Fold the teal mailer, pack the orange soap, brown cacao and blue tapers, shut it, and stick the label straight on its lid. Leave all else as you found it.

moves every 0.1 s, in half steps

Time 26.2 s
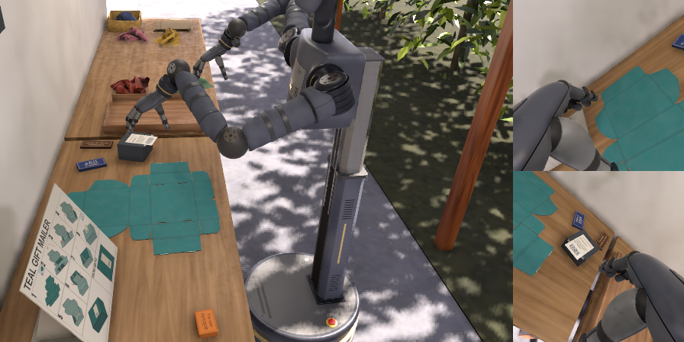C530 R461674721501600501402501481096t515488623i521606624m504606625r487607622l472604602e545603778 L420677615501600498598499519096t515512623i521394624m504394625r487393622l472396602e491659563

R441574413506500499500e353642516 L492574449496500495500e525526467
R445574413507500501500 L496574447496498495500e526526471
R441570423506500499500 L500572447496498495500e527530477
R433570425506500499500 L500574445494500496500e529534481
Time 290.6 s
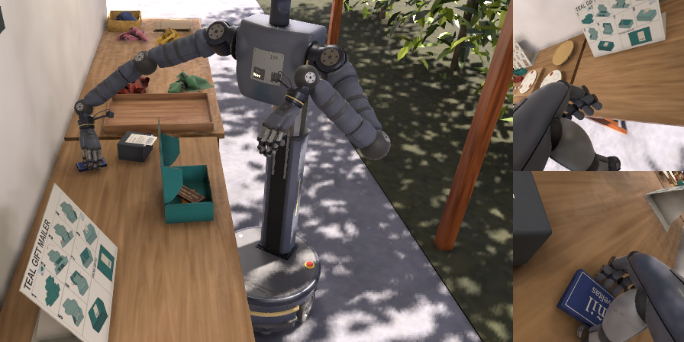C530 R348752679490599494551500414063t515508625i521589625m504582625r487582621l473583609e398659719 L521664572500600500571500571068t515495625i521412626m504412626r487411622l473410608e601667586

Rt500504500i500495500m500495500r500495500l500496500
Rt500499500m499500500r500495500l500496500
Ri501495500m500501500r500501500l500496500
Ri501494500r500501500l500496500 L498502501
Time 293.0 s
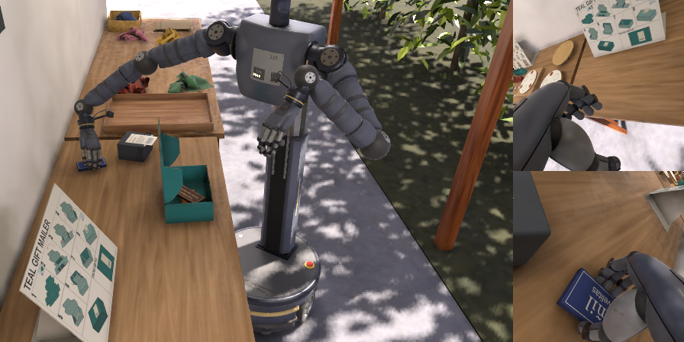C530 R348751679489599494551500414052t516513624i521581626m504580626r488577621l473575609e398660720 L521664572500600500571500571068t515495625i521412626m504412626r487411622l473410608e601667586

hold
hold
R500468500
R503430501e490442566
R508398499500502500500 L501502502
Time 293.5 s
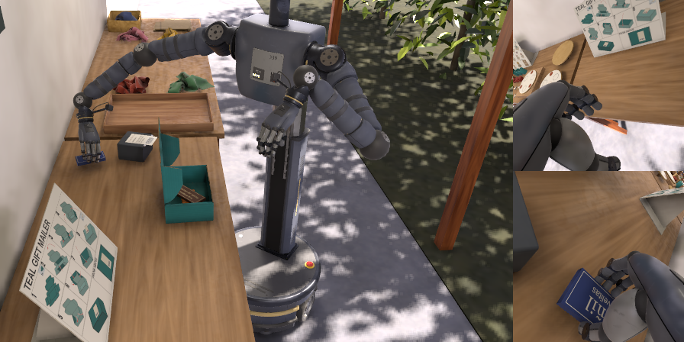C530 R348741679489599495550501414052t516512624i521580626m504579626r488577621l473575609e397653727 L521664572500600500571500571068t515495625i521412626m504412626r487411622l473410608e601667586

R516384491500506500500
R532384479500514500500
R551394468499524498500
R565404460497532499500
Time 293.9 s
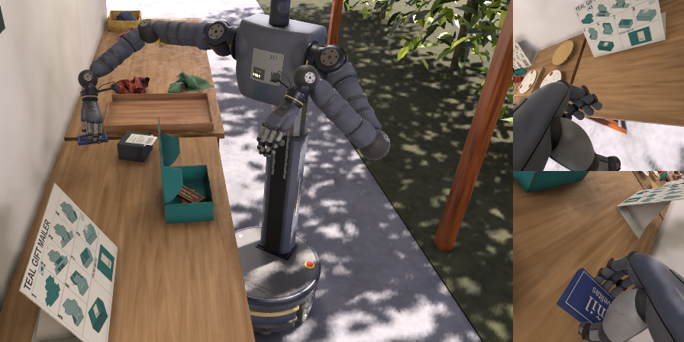C530 R356717674488599497538502407052t516512624i521580626m504579626r488577621l473575609e399634743 L521664572500600500571500571068t515495625i521412626m504412626r487411622l473410608e601667586

R574412454497536499500
R577416452499536498500
R577418452499536498500
R574420454499538498500
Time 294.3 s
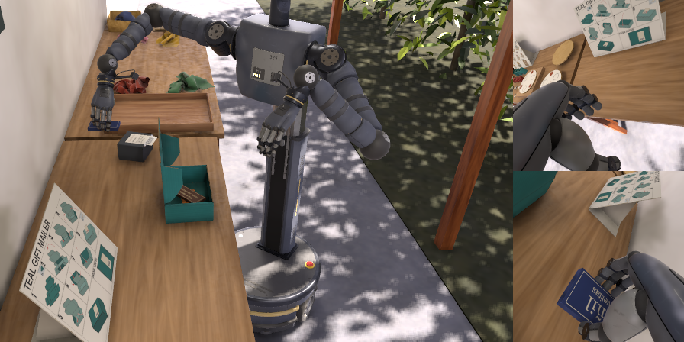C530 R371700665487599499515501401052t516512624i521580626m504579626r488577621l473575609e404621753 L521664572500600500571500571068t515495625i521412626m504412626r487411622l473410608e601667586

R572422456499538498500
R572422456499536498500
R574422454499536498500
R574422454499538498500
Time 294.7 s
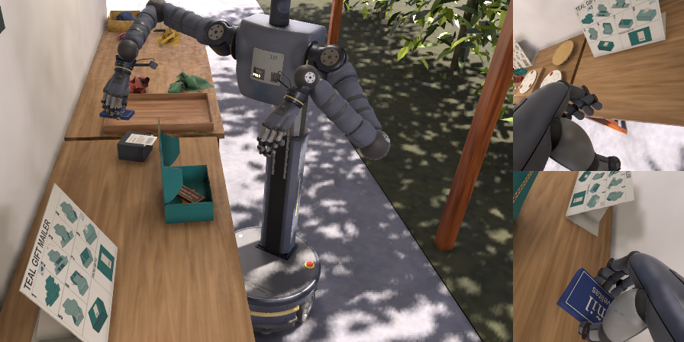C530 R387682655487599502488501401052t516512624i521580626m504579626r488577621l473575609e406616755 L521664572500600500571500571068t515495625i521412626m504412626r487411622l473410608e601667586

R576422450499540498500
R585434444499538498500
R594454440500534500500e445610389
R598476436500532500500t499524496i499487498r499498501e451616342
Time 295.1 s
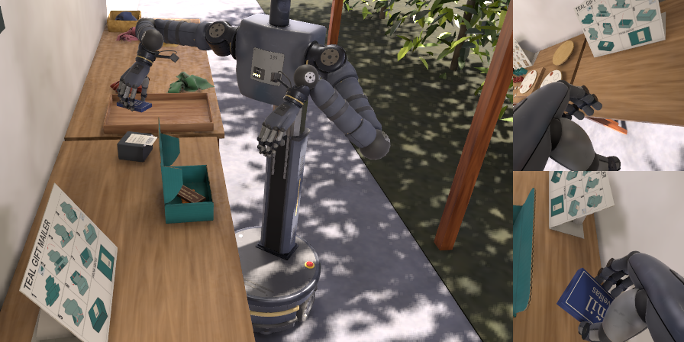C530 R408667642488599505458500409052t516512624i521580626m504579626r488576621l473575609e398632741 L521664572500600500571500571068t515495625i521412626m504412626r487411622l473410608e601667586

R603490432502528499500e464596317
R608500432502526499500e488564302
R611502430502524499500i500487498r500497500e503518306
R613514438502522499500e514480327
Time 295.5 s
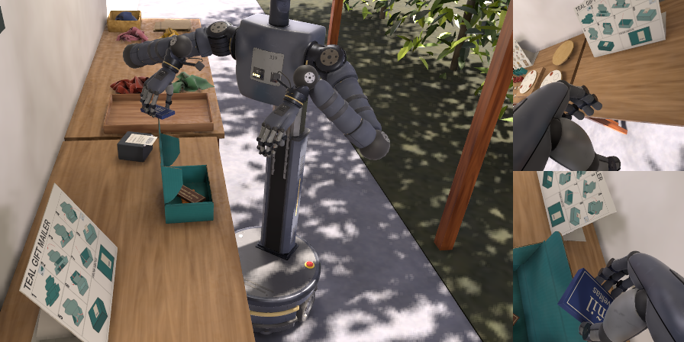C530 R431666627490599507441500419052t515512624i521580625m504579626r487576622l473575609e394646701 L521664572500600500571500571068t515495625i521412626m504412626r487411622l473410608e600667586

R609528449502518499500e529460349
R599554466502512499500e533464382
R582582483500508500500e529468414
R554604493500502500500e515472451
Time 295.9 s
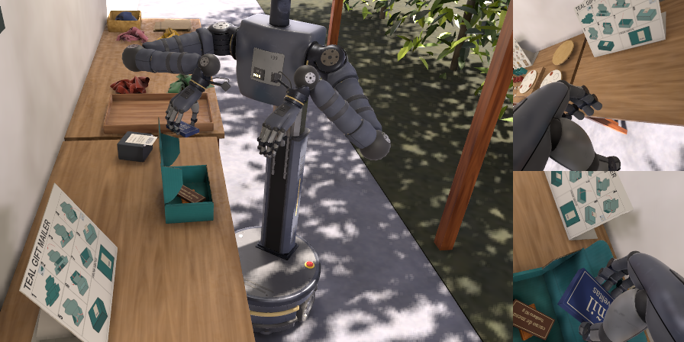C530 R449677621490599508434500425052t515512624i521580625m504579626r487576622l473575609e400639675 L521664572500600500571500571068t515495625i521412626m504412626r487411622l473410608e601667586

R522618501499494498500e509492485
R502616505499492498500e498522510
R496602506501492497500e500540515
R497570503e502530510
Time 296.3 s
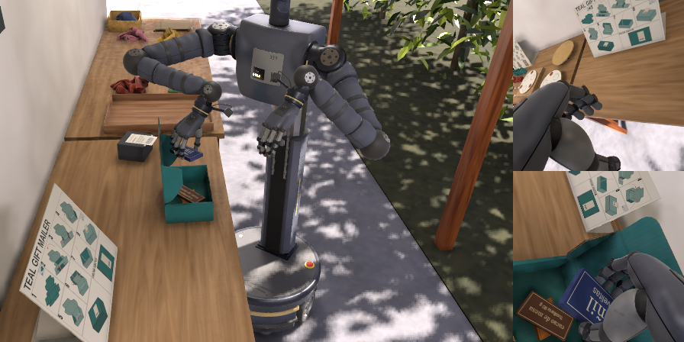C530 R452701621490599508438500422052t515512624i521580625m504579626r487576622l473575609e401642674 L521664572500600500571500571068t515495625i521412626m504412626r487411622l473410608e601667586

R501532502500498500500
hold
hold
hold
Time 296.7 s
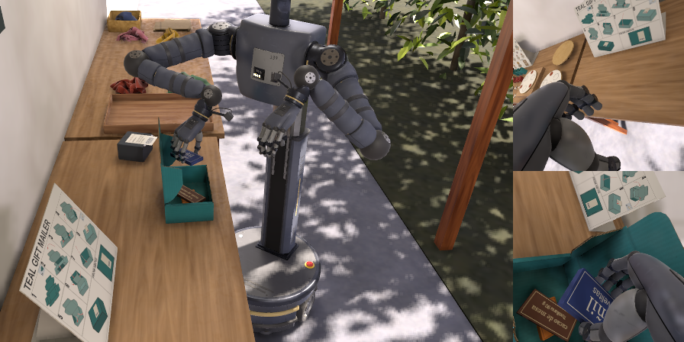C530 R452705621490599508439500421052t515512624i521580625m504579626r487576622l473575609e401644674 L521664572500600500571500571068t515495625i521412626m504412626r487411622l473410608e601667586

hold
R498530501
R498562501r500496499
R500582500
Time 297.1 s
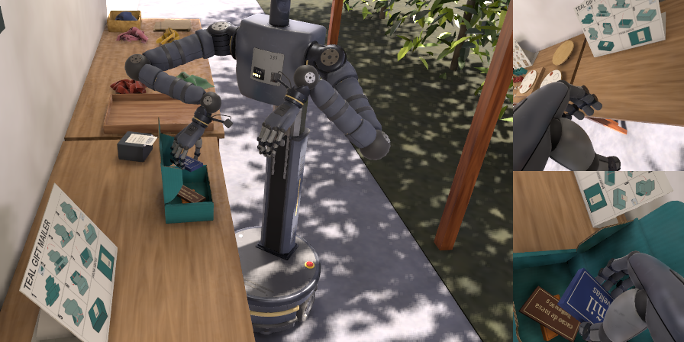C530 R452713621490599508438501421052t515512624i521580625m504579626r487575621l473575609e402647675 L521664572500600500571500571068t515495625i521412626m504412626r487411622l473410608e601667586

R499590498e513538499
R500594500e514538498
R501592502e515540500
R501584502e516540502
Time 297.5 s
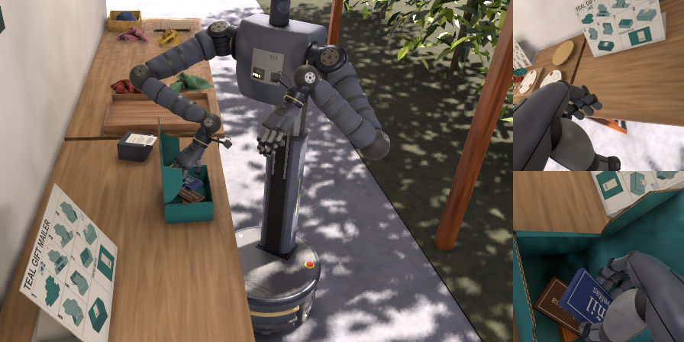C530 R452731621490599508439501421052t515512624i521580625m504580626r487574621l473575609e405657674 L521664572500600500571500571068t515495625i521412626m504412626r487411622l473410608e601667586

R501572502e514534502
R501554502e512524501
R498536501e507514501
R500518500e502504499
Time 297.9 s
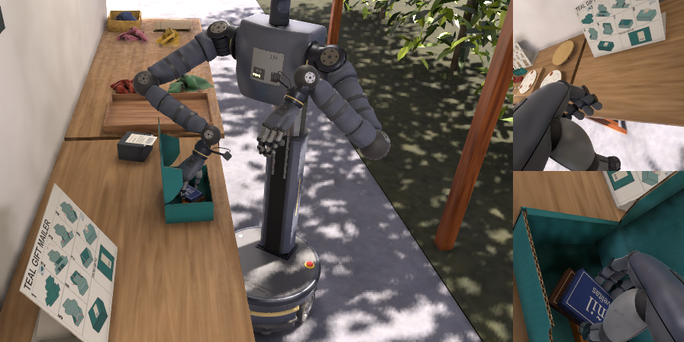C530 R451743621490599508438500421053t515512624i521580625m504579626r487574620l473575609e407663675 L521664572500600500571500571068t515495625i521412626m504412626r487411622l473410608e601667586

R501508502
Rm501489497r501499501
hold
Rt500519497i500490499m501492498r501500501
Rt500506500i500497500m500497500r500500501
R500506500t500499500i500501500m499501500r500501500l500501500
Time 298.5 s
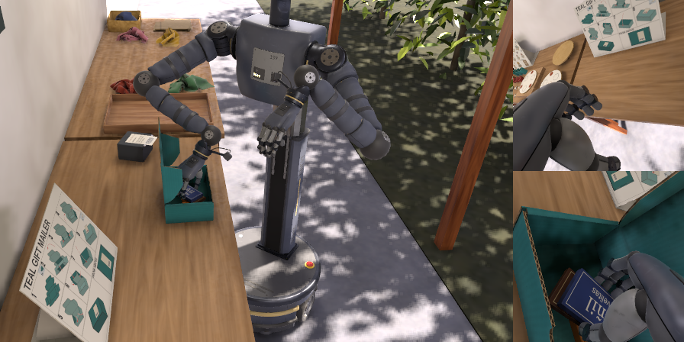C530 R452743621489599508438500421053t515512624i521580625m505580626r487574620l473575609e408663674 L521664572500600500571500571068t515495625i521412626m504412626r487411622l473410608e601667586

Rt500498500i500502500m499502500r500502500l500503500
Rt500497500i500503500m500503500r500504500l500504500
Rt500497500i500504500m500504500r500506501l500505500
R501498502t500494500i500506500m500508500r500513501l500513499
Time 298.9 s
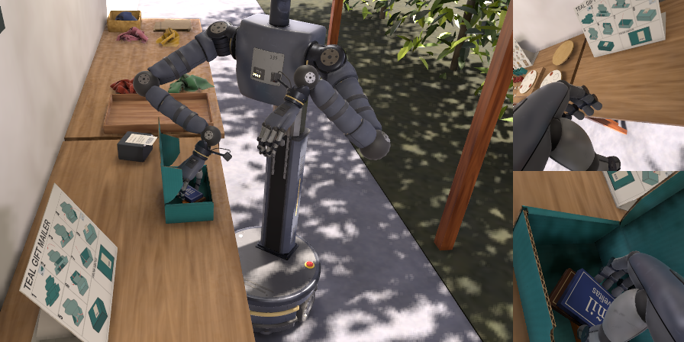C530 R452743621490599508438500421062t515507624i521585625m504584626r487579621l473581610e408663674 L521664572500600500571500571068t515495625i521412626m504412626r487411622l473410608e601667586

R501468502t500496500m500506499r500515501
R500432500500502500500t500498500r501509501
R499400498500504500500r501502500e479452498
R502380499500504500500e479438492
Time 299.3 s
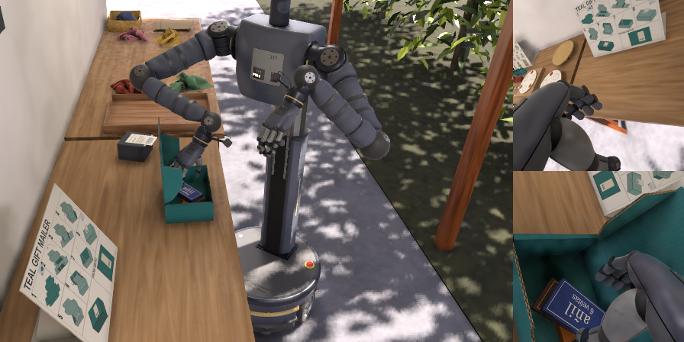C530 R452726621490599508437500422069t515504624i521588625m504589625r488590621l473591608e405657675 L521664572500600500571500571068t515495625i521412626m504412626r487411622l473410608e601667586

R502372499500504500500r500499500e480436494
R501370497500504500500e485434491
R501370497502504499500e491434489
R500370500e493430490
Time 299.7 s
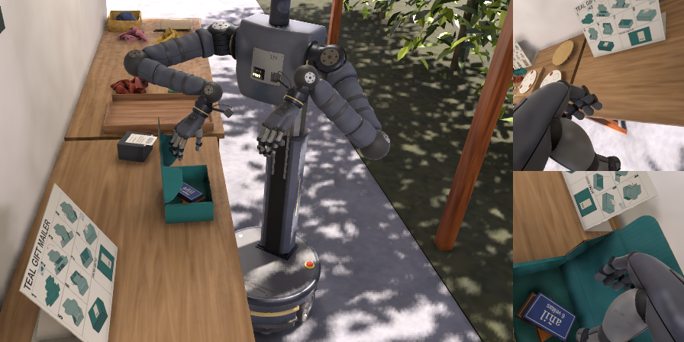C530 R452697621491599508435500424069t515504624i521588625m504589625r488589622l473591608e401643673 L521664572500600500571500571068t515495625i521412626m504412626r487411622l473410608e601667586

R487372501500496500500
R469378503498488496500
R436398509498468490500
R405422514496450486500
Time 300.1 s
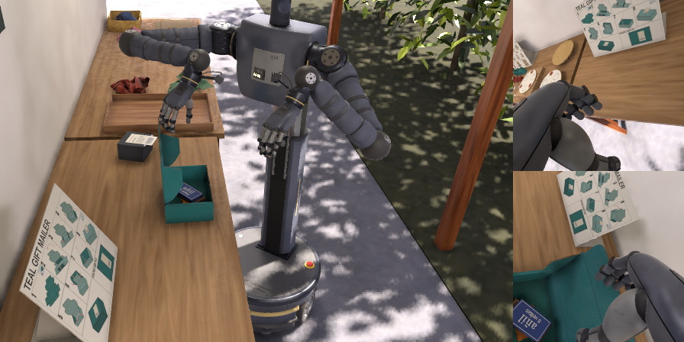C530 R442673622494600506449502414069t515504624i521588625m504589625r488589622l473591608e395629686 L521664571500600500571500571068t515495625i521412626m504412626r487411622l473410608e601667586

R398442517492448488500 L495500504
R413456515491454491500 L497500503
R450476505495474494500
hold
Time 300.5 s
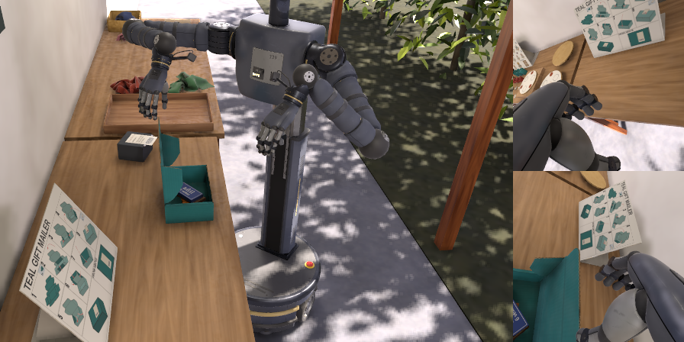C530 R427664624500600500473500404069t515504624i521588625m504589625r488589622l473591608e392627715 L521664572500600500571500571068t515495625i521412626m504412626r487411622l473410608e600667586

R500502496500498500500
hold
hold
hold
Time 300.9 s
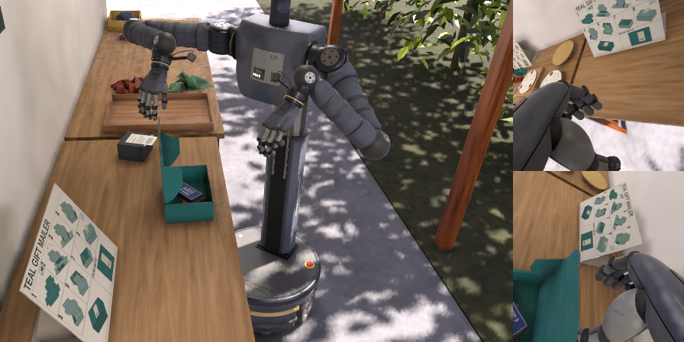C530 R428665624500600500474500403069t515504624i521588625m504589625r488589622l473591608e392627716 L521664572500600500571500571068t515495625i521412626m504412626r487411622l473410608e600667586

hold
B500500501
B500500507
B500500516
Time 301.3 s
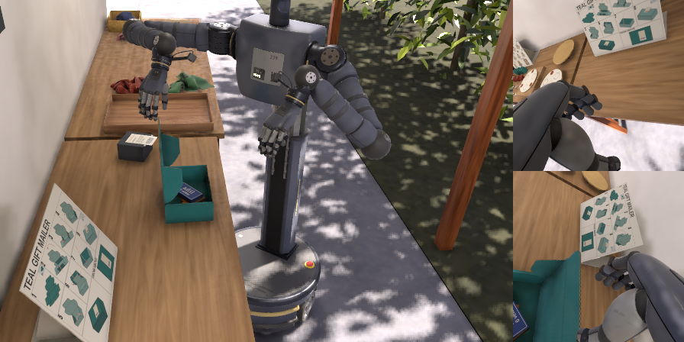C530 R428665623500600500474500403069t515504624i521588625m504589625r488589622l473591608e392627715 L522664572500600500570500571068t515495625i521412626m504412626r487411622l473410608e601667587

B500500525
R504502498 L504502498 B500500533
B500500541
B500500548
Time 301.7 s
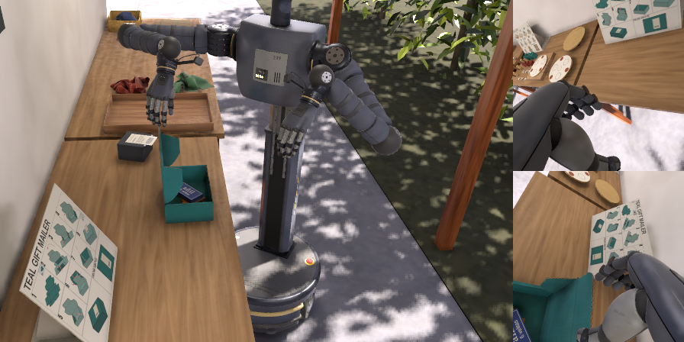C530 R436665614500600500484500401069t515504624i521588625m504589625r488589622l473591608e390627701 L534664571500600500563500578068t515495625i521412626m504412626r487411622l473410608e612667594

L503504501 B500500554
R500502500 B500500561
B500500566
R502502499 B500500571
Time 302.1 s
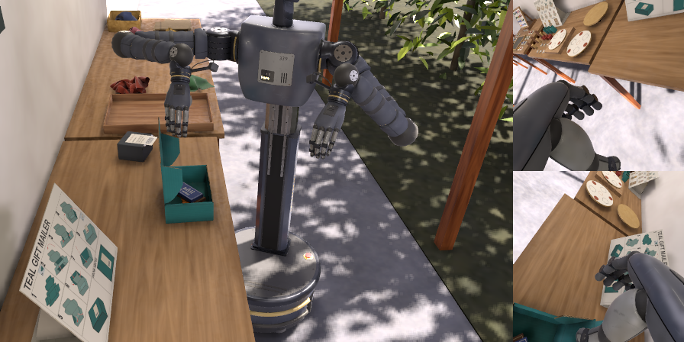C530 R455665595500600500505500400069t515504624i521588625m504589625r488589622l473591608e392627676 L560664575500600500545500589068t515495625i521412626m504412626r487411622l473410608e629667610

B500500574
B500500578
B500500580
B500500582
